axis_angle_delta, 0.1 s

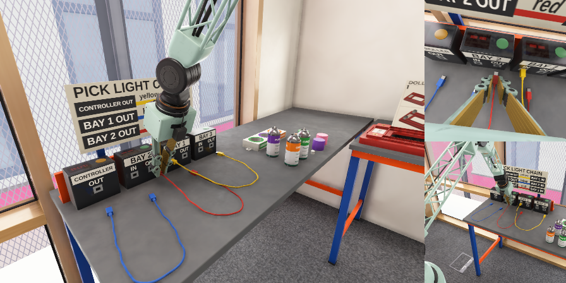R 1082 140 68, 42 0 -91, 0 -100 0, 15. Camera 485 485 410, 66 -66 -35, -71 -71 -2

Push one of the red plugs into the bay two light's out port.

position: 0.9 0.0 0.0; rotation: 0.23 -0.94 -0.26 0.1; gripper: 0.0
